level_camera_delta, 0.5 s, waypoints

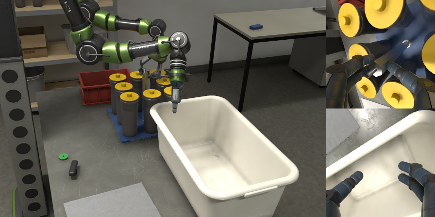R 74 705 1249, -1 100 0, 9 0 100, 61, tips 0 -39 145, 12 39 147, -12 38 146. L -55 763 1645, -49 87 -2, 87 49 4, 23, tips 0 20 144, 12 -18 146, -12 -22 147. Base. Camera 1038, 2 50 86, 100 -4 0

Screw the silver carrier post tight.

R500500500500500500501t500500500i500500500m500500500 L497500503500381500522t500510501i500486501m500492499 B500500500
